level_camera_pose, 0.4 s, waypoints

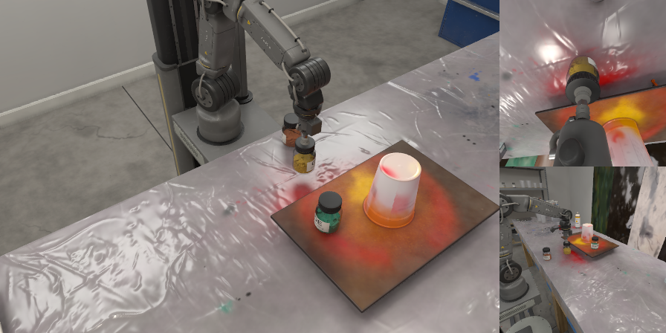R 114 781 876, 0 100 0, 85 0 53, 0. Base. Camera 1812, -2 70 71, 100 4 0
R529695469500600500585500553000 B500500500

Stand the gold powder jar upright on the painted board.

R529685469500600500585500553000
